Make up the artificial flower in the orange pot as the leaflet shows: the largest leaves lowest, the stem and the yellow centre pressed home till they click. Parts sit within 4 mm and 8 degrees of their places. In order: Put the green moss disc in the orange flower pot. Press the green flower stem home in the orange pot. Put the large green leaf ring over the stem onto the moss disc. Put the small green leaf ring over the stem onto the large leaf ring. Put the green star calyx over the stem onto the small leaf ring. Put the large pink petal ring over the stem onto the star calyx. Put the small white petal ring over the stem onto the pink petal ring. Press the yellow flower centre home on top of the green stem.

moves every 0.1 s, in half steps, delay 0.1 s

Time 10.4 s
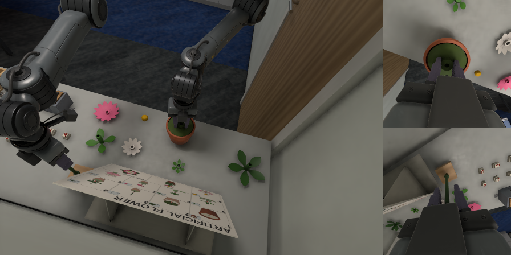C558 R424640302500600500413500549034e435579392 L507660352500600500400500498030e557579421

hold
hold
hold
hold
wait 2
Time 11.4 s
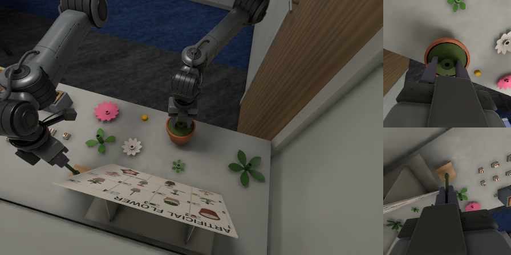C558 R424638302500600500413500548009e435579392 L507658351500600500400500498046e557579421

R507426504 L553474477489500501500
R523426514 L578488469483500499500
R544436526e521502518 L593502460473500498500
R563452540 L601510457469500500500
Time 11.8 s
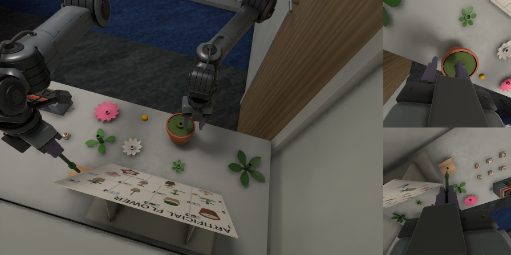C558 R427622304500600499413500549009e437579393 L521654345500599490400500498046e564578425

R580468548 L604512457467500499500
R587480552 L600510456467500499500
R589488553 L601510454467500499500
R590494554 L601510454467500499500
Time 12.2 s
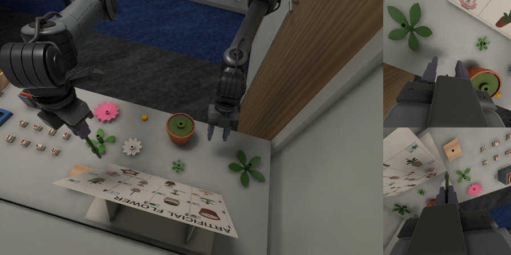C558 R445615315499600500413500548009e440579402 L543656335500594466400500499046e570576434

R590498554 L599512453467500499500
R590502554 L598516451469500500500
R589502553 L595522449470500501500
R590500554 L578526450477500499500
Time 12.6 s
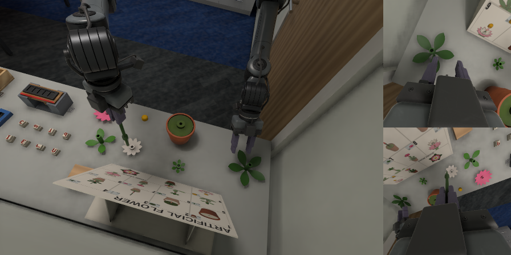C558 R465615327499600500413500549009e438579410 L565659324501583445400500499046e577574436

R591500553 L550530459
R589500553 L526524472497500500500
R589500553 L509512489
R590502554
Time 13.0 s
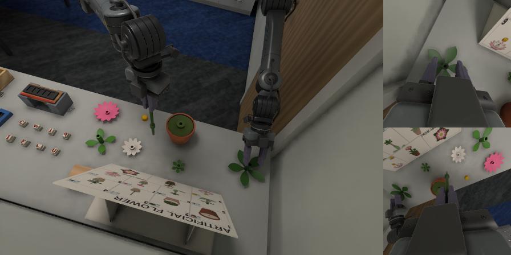C558 R485615339499600500413500549009e435579412 L575664316501579438400500499046e580575429

R589502553 L499500502
R578500547e520502488
R561500536
R539500522
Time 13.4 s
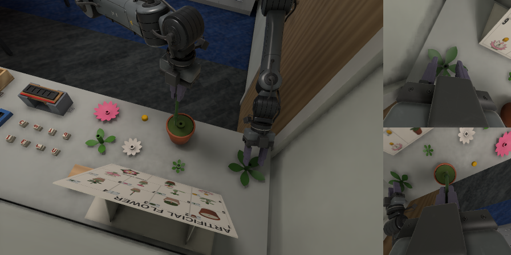C558 R504615350499600500413500548009e437579408 L575664317501579438400500499046e580575429

R515500507
hold
hold
R500500500
R500502500 L500500500500500500488
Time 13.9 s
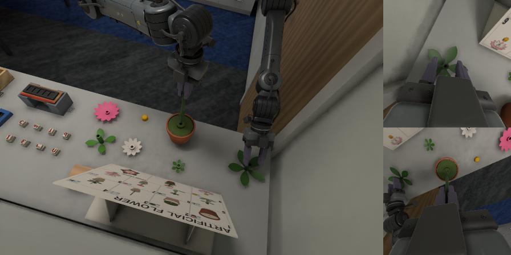C558 R507615351500600500413500549009e439579407 L575664317501579438400500499046e580576429

R502508501
R502516501
R500520500
R500522500
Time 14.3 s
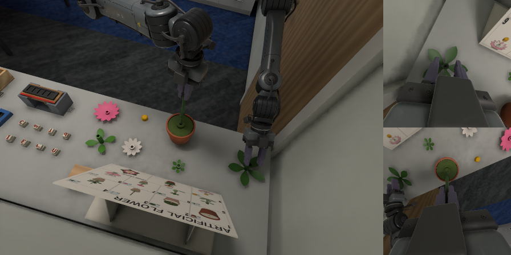C558 R507618352500600500413500549009e438579407 L575664317501579438400500499034e580576429

R499524502
R500524500
R500522500
R500522500 L500506500
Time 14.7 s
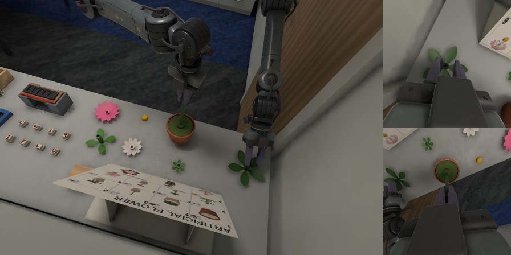C558 R507623352500600500413500549009e437579407 L575665317501579438400500499034e580576429

R500524500 L500516500
R500524500 L500528500
R500524500 L500538500
R500520500 L499540502
